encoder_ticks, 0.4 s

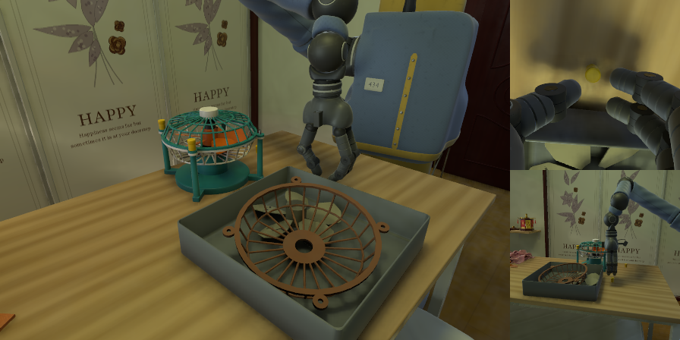R joints 125 23 -115 116 -62 26 96, 642 -8 64, -4 7 -100, 6 100 7, 25, tips 0 -25 177, 15 23 178, -15 22 178. Torso joints 459. Base. Camera 1295 236 384, -75 -51 -43, -56 83 -1
3468,2312,739,3371,1340,2344,3142,25,0,-25,177,15,23,178,-15,22,178,459,0,0,2048

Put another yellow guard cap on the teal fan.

3464,2314,738,3373,1342,2339,3142,25,0,-24,177,15,23,177,-15,23,178,459,0,0,2048
